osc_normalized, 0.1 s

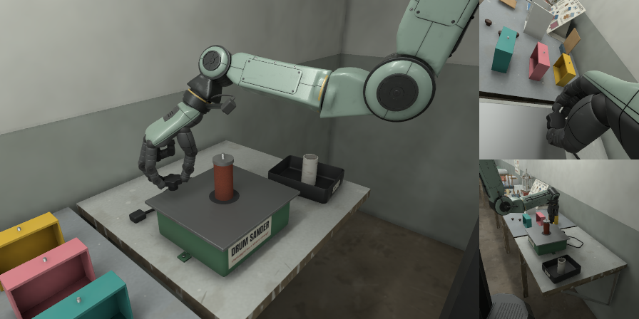R 374 416 59, 0 0 -100, 0 100 0, 33, tips 19 30 148, 30 82 150, 7 83 149, -13 48 73. Base. Camera -268 475 404, 85 -29 -43, -32 -95 0

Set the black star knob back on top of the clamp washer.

[-0.014, -0.070, 0.107, 0.000, 0.000, 0.000, 0.69, 0.000, 0.000, 0.000, 0.000, 0.000, 0.000, 0.000, 0.000, 0.000, 0.000, 0.000, 0.000, 0.000, 0.000, 0.000]
